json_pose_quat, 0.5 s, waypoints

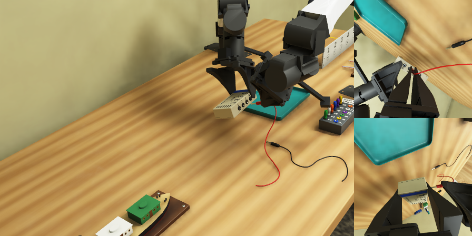R 406 110 81, 40 38 -83, -19 93 32, 60. L 422 202 93, 5 -78 -62, 84 37 -40, 7. Camera 1193 852 629, -52 -70 -49, -77 63 -8
{"right": {"position": [0.406, 0.110, 0.081], "rotation": [0.223, -0.058, 0.956, 0.184], "gripper": 0.060}, "left": {"position": [0.422, 0.202, 0.093], "rotation": [0.227, 0.419, 0.797, -0.371], "gripper": 0.007}}

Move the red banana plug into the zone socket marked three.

{"right": {"gripper": 0.050}, "left": {"position": [0.422, 0.193, 0.097], "rotation": [0.231, 0.427, 0.792, -0.370], "gripper": 0.000}}
